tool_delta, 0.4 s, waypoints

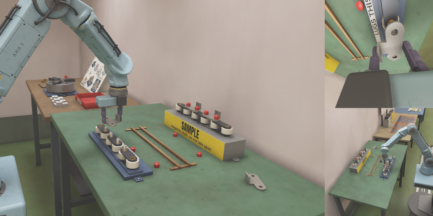R -146 345 1033, 0 100 1, -87 1 -49, 47. Base. Camera 454, 1 28 96, 100 -5 0

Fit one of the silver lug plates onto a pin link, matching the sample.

R494501519499500500490 B500500500
